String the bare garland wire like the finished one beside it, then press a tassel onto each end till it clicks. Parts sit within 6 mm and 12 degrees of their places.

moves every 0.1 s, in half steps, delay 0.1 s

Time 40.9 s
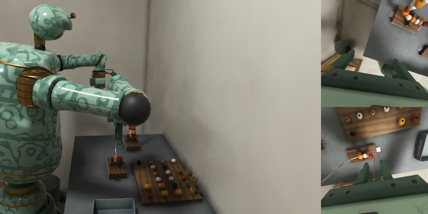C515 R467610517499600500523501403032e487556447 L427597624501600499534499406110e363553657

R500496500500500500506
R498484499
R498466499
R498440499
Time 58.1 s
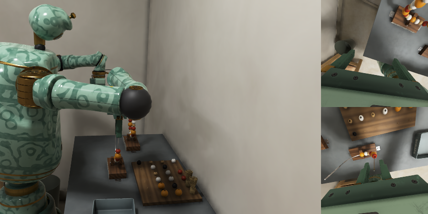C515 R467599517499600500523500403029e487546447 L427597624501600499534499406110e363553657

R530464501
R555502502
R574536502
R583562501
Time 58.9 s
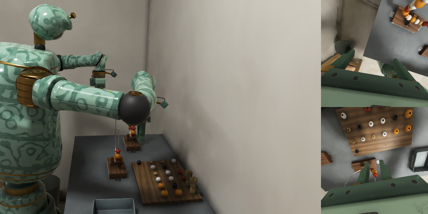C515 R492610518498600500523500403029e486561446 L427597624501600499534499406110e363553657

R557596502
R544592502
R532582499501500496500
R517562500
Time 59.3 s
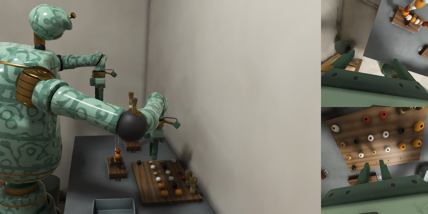C515 R503630518498600500523500403029e484572449 L427597624501600499534499406110e363553657

R506540500
R500520500
hold
hold
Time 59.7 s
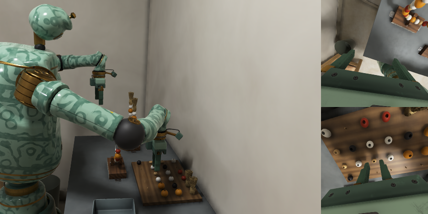C515 R504637518499600501523501403029e483576449 L427597624501600499534499406110e363553657

hold
hold
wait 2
R500514500
R500526500
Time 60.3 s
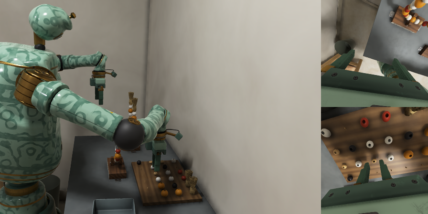C515 R504638518500600501523501403029e483576449 L427597624501600499534499406110e363553657

R499530502
R500524500
R498516499
R500508500
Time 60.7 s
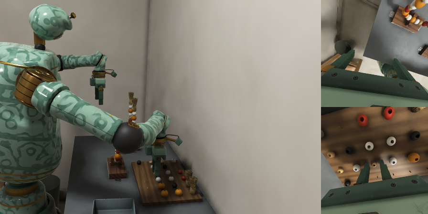C515 R504644518499600501523501403029e482579450 L427597624501600499534499406110e363553657

R500502500
hold
R498498499500500500471
hold
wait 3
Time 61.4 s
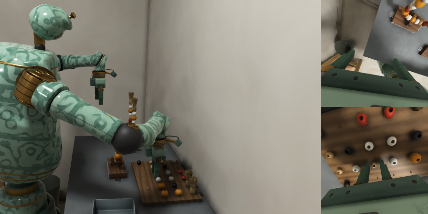C515 R504644518500600501523501403029e482579450 L427597624501600499534499406110e363553657

hold
hold
R500500500
R500496500
R498482499
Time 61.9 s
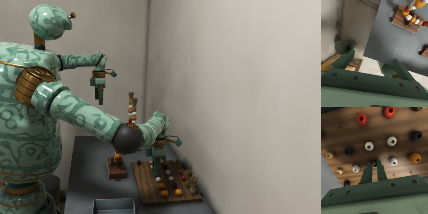C515 R504644518500600501523501403015e482579450 L427597624501600499534499406110e363553657

R496462499
R487434499
R475412499
R460400498
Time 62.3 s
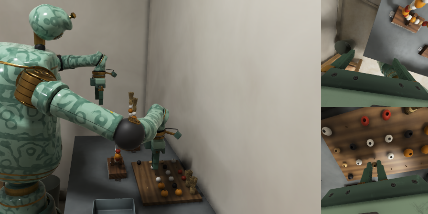C515 R502631518500600501523501403015e484572448 L427597624501600499534499406110e363553657

R450398496
R441400497
R435404497e508440495
R431408495e506440500
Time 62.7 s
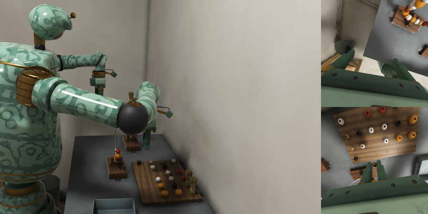C515 R490610518500600501523501403015e486559445 L427597624501600499534499406110e363553657

R427412496
R422418496
R422428498
R429452497
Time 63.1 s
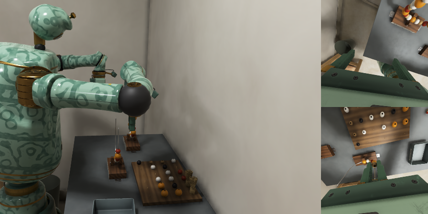C515 R475593517501600501523501403015e486545446 L427597624501600499534499406110e363553657

R441478497
R462504498
R483518500
R494516500
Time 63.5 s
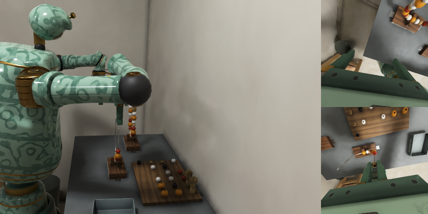C515 R467592517500600500523500403015e487542447 L427597624501600499534499406110e363553657

hold
hold
hold
R500502500
R500506500
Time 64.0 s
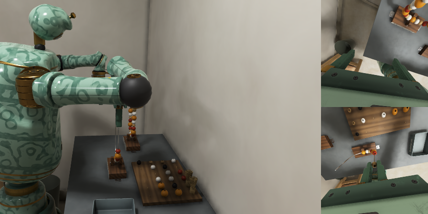C515 R467593517500600500523500403015e487543447 L427597624501600499534499406110e363553657

R500510500e501516503
R498510499
R498510499
R498510499500502500500
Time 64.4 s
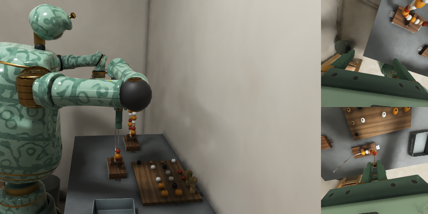C515 R467595517500600500523500403015e487546447 L427597624501600499534499406110e363553657

R500508500
R500504500
hold
hold
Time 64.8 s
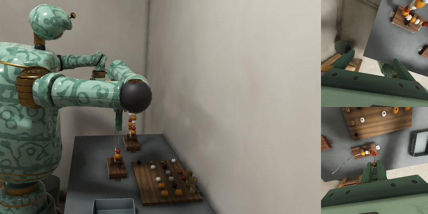C515 R467597517499600500522500402015e487547447 L427597624501600499534499406110e363553657

R498510499
R498522499500498500500
R498528499
R498526499
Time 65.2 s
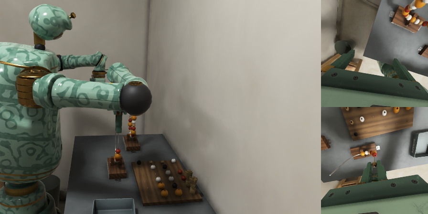C515 R466600517499600500523500403015e487549447 L427597624501600499534499406110e363553657

R500520500
R500512500500500500513
hold
hold
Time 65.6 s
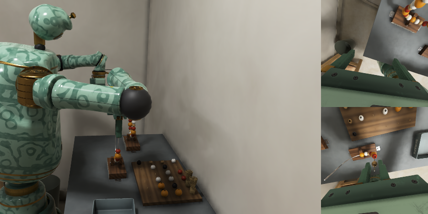C515 R466603517499600500523500403028e487552447 L427597624501600499534499406110e363553657

hold
R500498500500500500505
R501484498
R499468497
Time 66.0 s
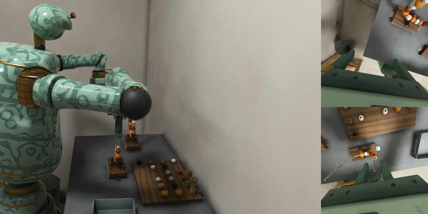C515 R467602517499600500523500403033e487551447 L427597624501600499534499406110e363553657

R500450500
R505442504
R522458508e500480504
R541488516
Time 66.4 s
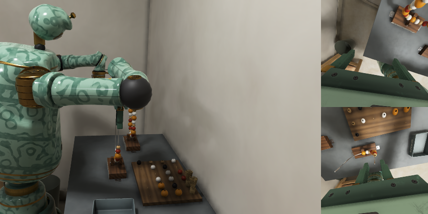C515 R469592518500600500523500403033e487543448 L427597624501600499534499406110e363553657

R560524523
R570550529
R572568529
R570576529
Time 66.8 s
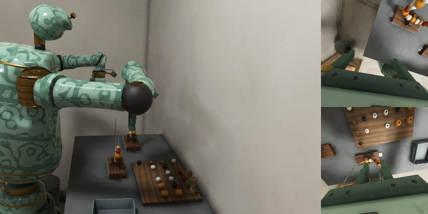C515 R482601523499600500523500403033e488552451 L427597624501600499534499406110e363553657

R565580525e498570523
R562584523
R556590521
R548592520
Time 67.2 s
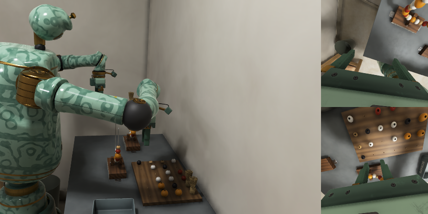C515 R496619528498600500523500403033e487566457 L427597624501600499534499406110e363553657

R535586515
R524576509
R515556506
R506536502
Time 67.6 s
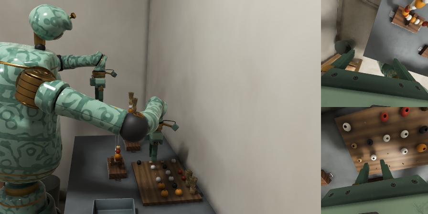C515 R501635531499600500523500403033e485575461 L427597624501600499534499406110e363553657

R500518500
hold
hold
hold
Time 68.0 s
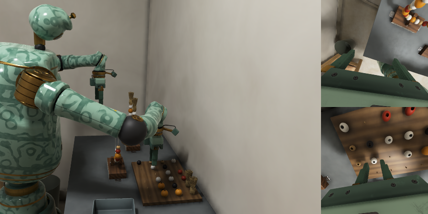C515 R501637531499600500523500403033e484577461 L427597624501600499534499406110e363553657

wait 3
R500512500
R500526500
R500530500
R500526500
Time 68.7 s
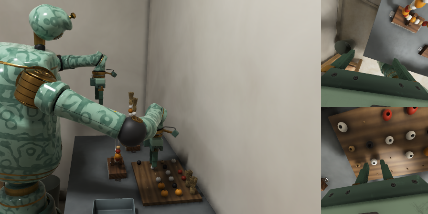C515 R502641531499600500523500403033e483579461 L427597624501600499534499406110e363553657

R499516502
R499508502
hold
hold
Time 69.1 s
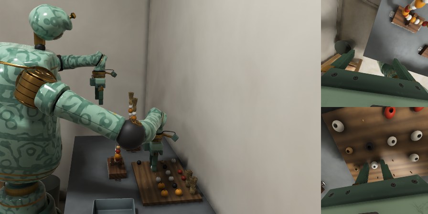C515 R502644531499600500523500403033e483580462 L427597624501600499534499406110e363553657

R499498497500500500467
hold
hold
hold
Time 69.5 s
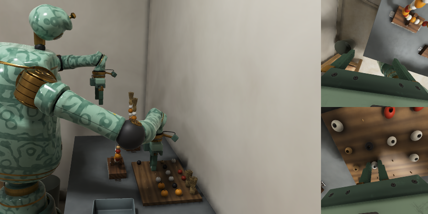C515 R502644531499600500523500403019e483580462 L427597624501600499534499406110e363553657

R500496500
R500482500
R496462499
R487434495
R476410491
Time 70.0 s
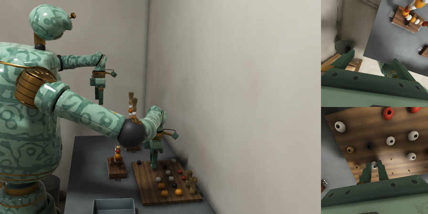C515 R501639531499600500523500403019e484576460 L427597624501600499534499406110e363553657

R465398485
R454398480e512442475
R445402477
R441404476
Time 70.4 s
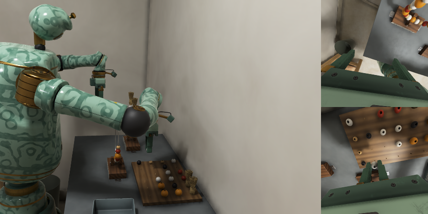C515 R493618528500600501523501403019e487564455 L427597624501600499534499406110e363553657

R435408473
R431410474
R430418471
R428428471
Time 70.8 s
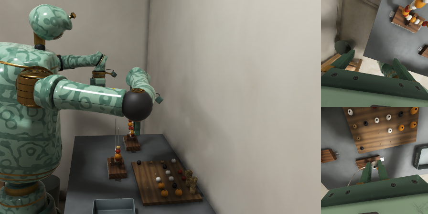C515 R480598522500600500523500403019e487548450 L427597624501600499534499406110e363553657

R433452473e495460485
R445478477
R467504485
R483518494
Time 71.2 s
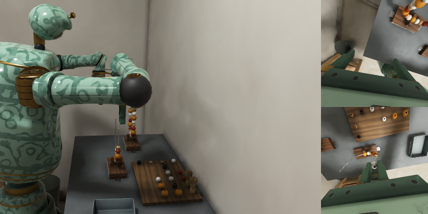C515 R468590517500600500523500403019e487543447 L427597624501600499534499406110e363553657

R494516498
hold
hold
hold
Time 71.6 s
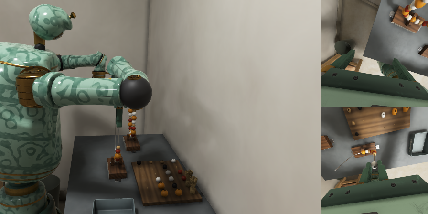C515 R467593517499600500523500403019e487544447 L427597624501600499534499406110e363553657

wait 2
R499504502
R499508502
R498510499
R498510499
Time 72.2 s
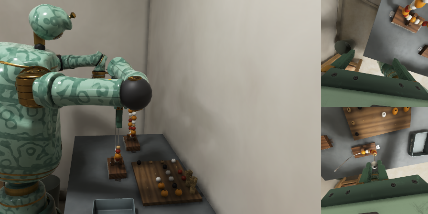C515 R467594517499600500523500403019e487545447 L427597624501600499534499406110e363553657

R498512499
R500510500
R500506500
hold
